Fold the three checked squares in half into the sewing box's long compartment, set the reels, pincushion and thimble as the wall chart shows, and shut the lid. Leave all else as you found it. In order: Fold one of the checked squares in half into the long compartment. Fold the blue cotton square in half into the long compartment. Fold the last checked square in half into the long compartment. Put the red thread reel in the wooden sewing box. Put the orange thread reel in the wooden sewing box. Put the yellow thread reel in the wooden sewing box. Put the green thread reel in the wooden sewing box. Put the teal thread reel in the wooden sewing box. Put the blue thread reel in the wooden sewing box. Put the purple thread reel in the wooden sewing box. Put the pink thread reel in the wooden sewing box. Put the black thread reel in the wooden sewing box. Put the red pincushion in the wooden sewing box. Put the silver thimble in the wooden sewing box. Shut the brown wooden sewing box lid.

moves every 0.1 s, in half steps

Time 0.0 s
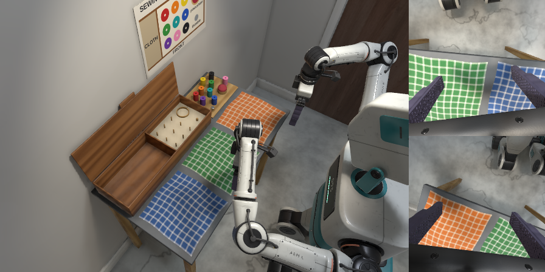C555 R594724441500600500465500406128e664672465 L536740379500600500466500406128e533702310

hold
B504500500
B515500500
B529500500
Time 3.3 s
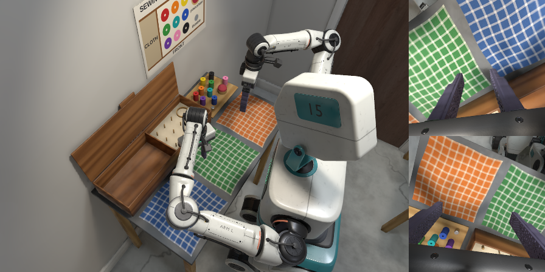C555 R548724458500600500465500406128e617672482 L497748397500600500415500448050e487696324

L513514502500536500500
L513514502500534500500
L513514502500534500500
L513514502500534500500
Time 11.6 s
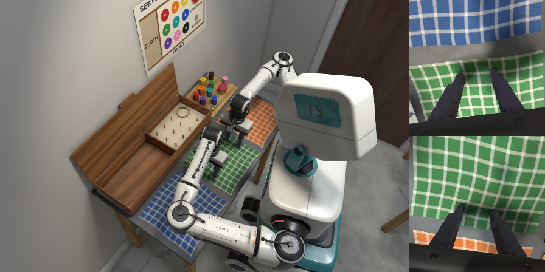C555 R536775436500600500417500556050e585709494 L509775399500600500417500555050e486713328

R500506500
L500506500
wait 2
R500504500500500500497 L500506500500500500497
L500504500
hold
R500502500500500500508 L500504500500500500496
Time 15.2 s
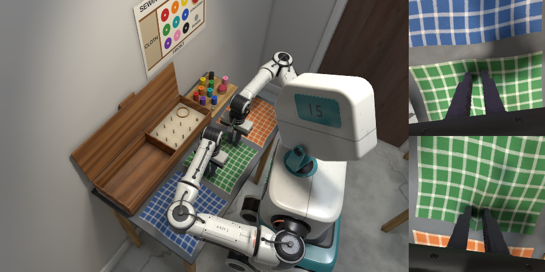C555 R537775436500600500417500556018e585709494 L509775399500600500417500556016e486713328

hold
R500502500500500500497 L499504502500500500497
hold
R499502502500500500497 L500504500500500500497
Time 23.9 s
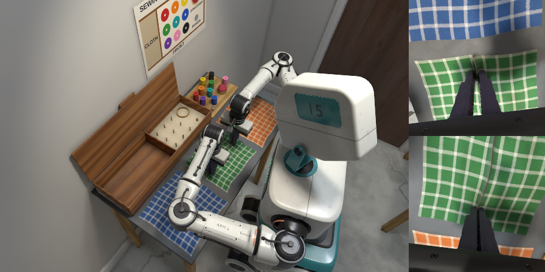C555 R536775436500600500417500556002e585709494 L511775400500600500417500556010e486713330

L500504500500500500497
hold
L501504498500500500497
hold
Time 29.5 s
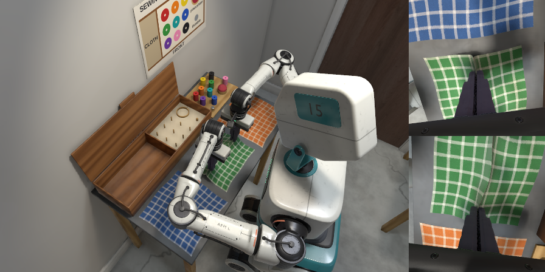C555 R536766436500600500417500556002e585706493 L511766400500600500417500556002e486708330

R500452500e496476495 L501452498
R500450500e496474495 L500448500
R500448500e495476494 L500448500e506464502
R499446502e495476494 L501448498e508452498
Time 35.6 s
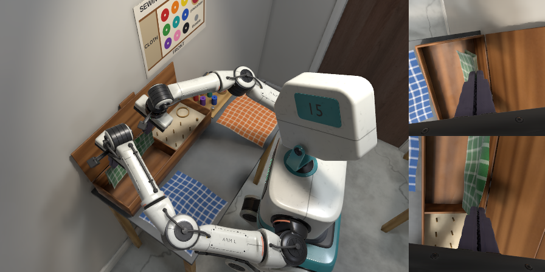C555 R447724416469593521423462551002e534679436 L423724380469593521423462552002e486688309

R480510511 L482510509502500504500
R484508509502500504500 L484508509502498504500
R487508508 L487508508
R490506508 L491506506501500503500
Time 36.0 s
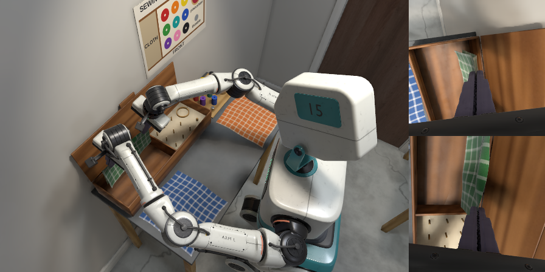C555 R444726418467592523424460551002e533680436 L420726381467592522424460551002e486690311

R492504504502500501500 L492506504
R497502501 L496502502
R500502500
hold
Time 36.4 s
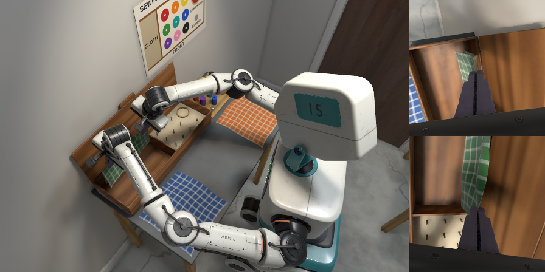C555 R443727419466591523424459550002e533681435 L419727382466591522424460551002e486690312

hold
hold
hold
hold
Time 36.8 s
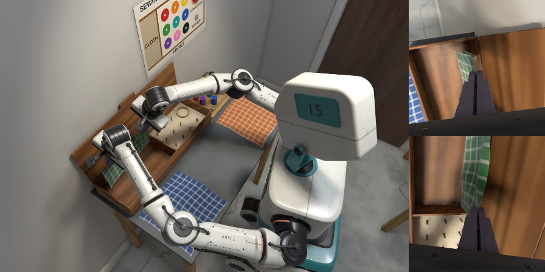C555 R443727419466591523424459551002e533681435 L419727382466591522424459551002e486690312

hold
hold
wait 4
R497502501 L497504501
R495506504 L495508504
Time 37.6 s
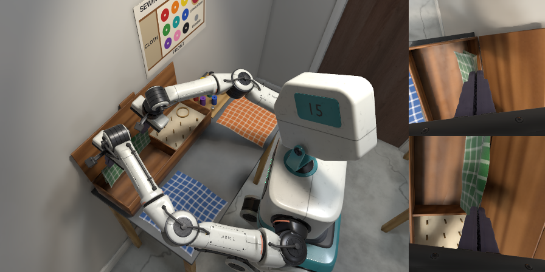C555 R443727419466591523424459551002e532681435 L419727382466591522424459551002e486690312

R492512504 L494510505
R491512506 L491512506
R489514505 L488516507502500501500
R488516507 L488518507
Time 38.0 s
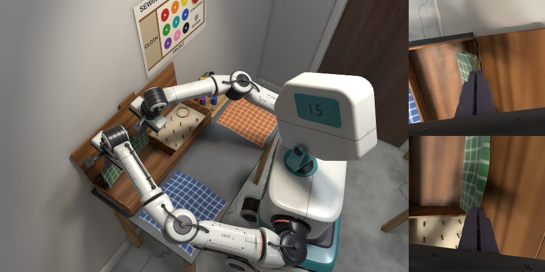C555 R441730420466591523424459551002e532683434 L417730383466591523424459551002e486692314

R487520508502500501500 L487518508
R486520510 L486518510
R486520510 L487520508
R486520510 L487522508501500503500
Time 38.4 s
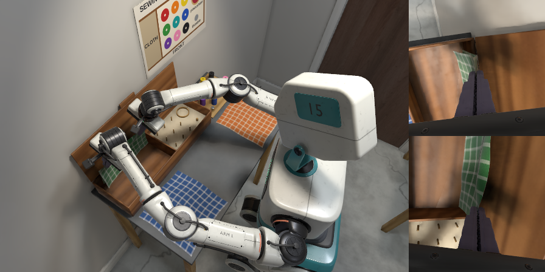C555 R438734422466591524424459550002e530685434 L414734385466591523424459551002e485694317

R487520508501500503500 L487522508
R488522507 L488522507
R491524506 L491522506
R492524504 L491524506
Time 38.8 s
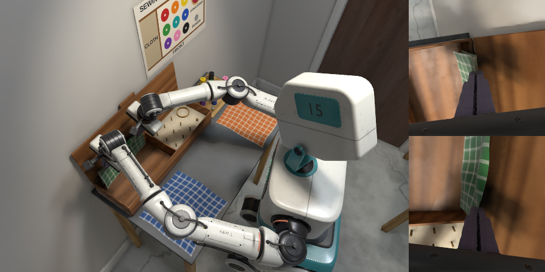C555 R436739424465591524425458550002e529688434 L411739387465591523425458551002e485697319

R493524503 L494524505e501506503
R496524502 L498526503
R499526502 L497524501
R500526500 L501524498
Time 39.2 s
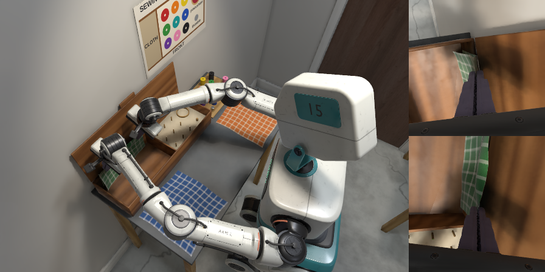C555 R435744424465591524425457550002e529691435 L410744387465591523425458551002e485699319

R508522496498500499500 L508522496499500497500
R516518491498500496500 L514518490
R517516490498500496500 L515516489499500497500
R518514488498500496500 L516516487498500496500
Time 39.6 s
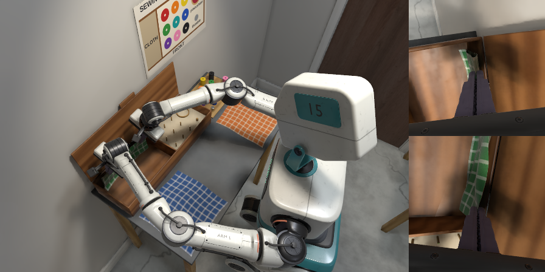C555 R437749422466591523424459551002e529692437 L413749386466591523424459551002e484701314

R518516488496500495500 L518516488496500495500
R518516488496500495500 L520516489496500495500
R517516490498500496500e501498506 L518518488498500496500
R515516489498500496500e502496504 L515518489498500496500
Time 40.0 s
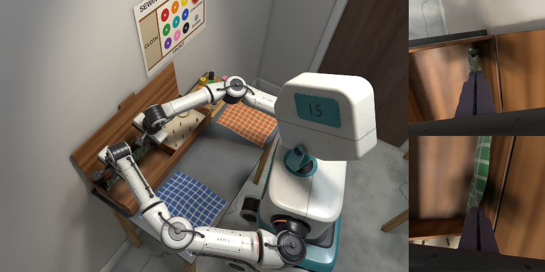C555 R441753420469593521423463551002e529692439 L417753383469593520423463552002e483702311

R515518489498500496500 L515516489498500496500
R517520490496500495500 L517518490498500496500
R516518491 L516520491496500495500
R516518491498500496500 L514520490496500495500
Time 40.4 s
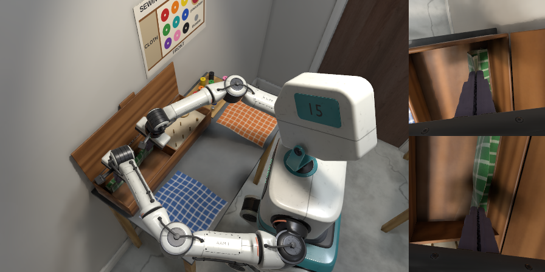C555 R445757418472594519422466552002e530693441 L420757381472594518422466552002e483703308

R514520490496500495500 L514518490498500496500
R515520489496500495500 L515518489498500496500
R515518489498500496500 L516518491496500495500
R514518490498500496500 L514520490496500495500e501502491
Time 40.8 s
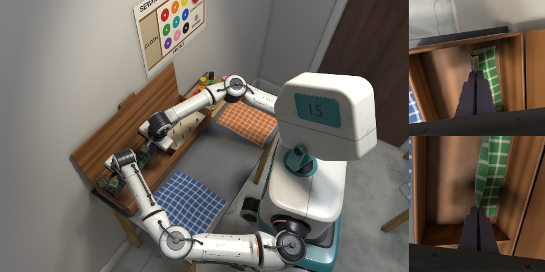C555 R448761415475595517421470553002e530694442 L423761379475595516421470553002e483705306

R513520492498500496500 L514520490498500496500e500500490
R516520491496500495500 L514520490499500494500
R516520491496500495500 L515520493497502493500
R512518493498500496500 L513518492
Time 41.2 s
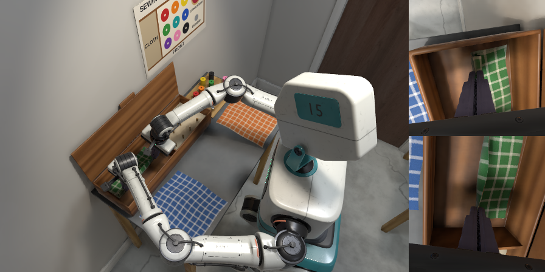C555 R451766413478597515420474554002e530696443 L427766377479597515420474554002e482706304

R510518492498500496500 L512518493498500496500
R510516492498500496500 L510516492498498496500
R509514494498500496500 L509514494497500498500
R509512494 L507512493497500498500
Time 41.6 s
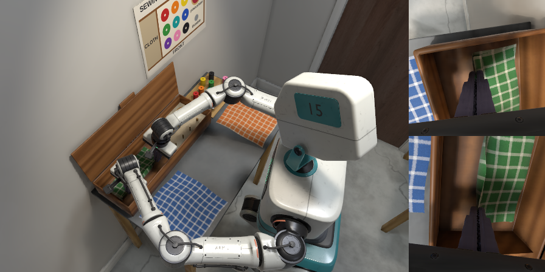C555 R454769412481597513419477554002e529698444 L429769375481597513419477554002e482707303

R506512495498500499500 L506512495498500496500
R505510496499500497500 L507510497
R505508496498500496500 L507508497
R505506496 L505506496498500499500
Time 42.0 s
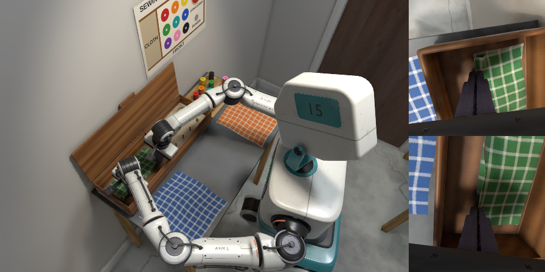C555 R455772411483598512419479554002e529699444 L430772374482598512419479554002e482708302

R503504499 L503504499
hold
hold
hold
R501500498498500499514 L501500498501500498512
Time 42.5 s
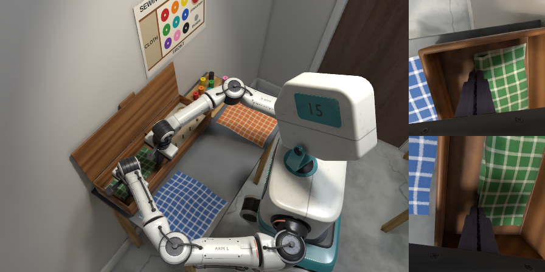C555 R455772411483598512419479554002e529699444 L431772374483598511419479555002e482709303

R502500497498500499512 L502500497499500497500
R505500496498500496500 L505500496496500495500
R507498497497500493500 L507498497495500494500
R508498496496500492500 L508498496495500494500
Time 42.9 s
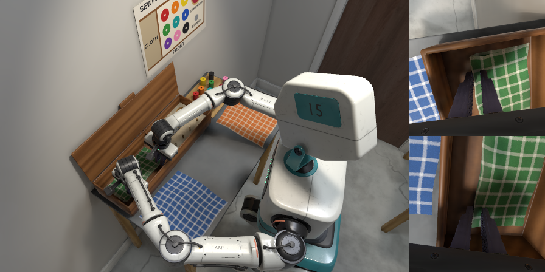C555 R456772410486599510418483555016e529699443 L432772373486599509418483555014e482708304

R509500494494500491500 L509498494496500492500
R510500492492500490500 L510498492495500489500
R513498492491500489500 L510498492492500487500
R513494492492500487500 L513498492489500488500
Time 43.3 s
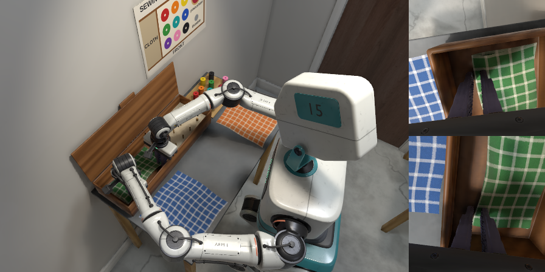C555 R459772408494600504417492555014e528701442 L434772372494600505417492555014e482708308

R513492492492500487500 L513494492491500489500
R509486494496500492500 L509484494496500492500
R504478498498500496500 L504476498498500496500
R501470498 L501472498
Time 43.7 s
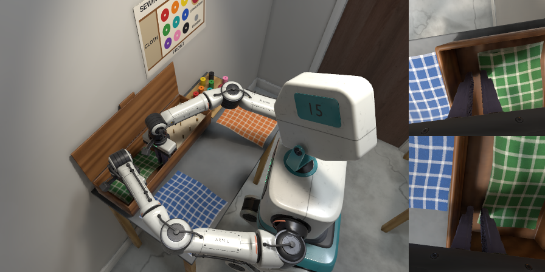C555 R461768407500600500417500556014e528701440 L436768370500600500417500556014e483706312

R500470500 L500470500
R500470500 L500470500
R500470500 L499470502
R500472500 L500472500
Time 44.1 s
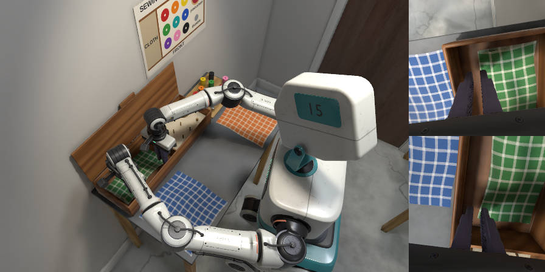C555 R461762407500600500417500556014e528697440 L436763370500600500417500556014e483703313

R500474500 L500474500e504480505
R500476500 L500476500
R500476500 L500474500
R500476500 L500476500
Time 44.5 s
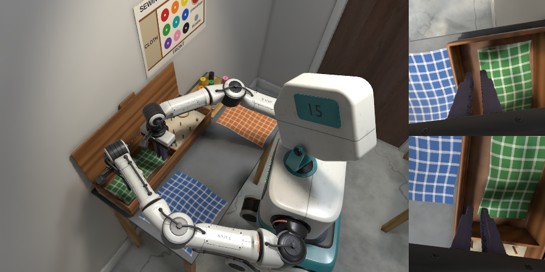C555 R461756407500600500417500556014e528695438 L436756370500600500417500556014e484700314

R500478500 L500478500
R500480500 L500482500
R500482500 L500482500
R500482500 L500482500
